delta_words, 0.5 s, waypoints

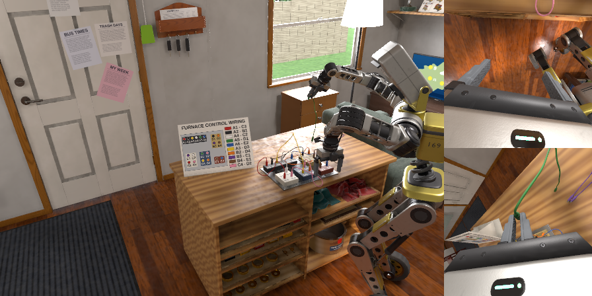R 498 627 1879, -38 83 42, 92 39 7, 11. L 459 820 1328, 0 100 0, 97 0 26, 110. Base. Camera 990, -2 45 89, 100 5 0

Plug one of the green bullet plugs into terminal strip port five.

R left 97 down 95 near 124 tipaway 12 ccw 18 tipright 9 close 11 B500500500
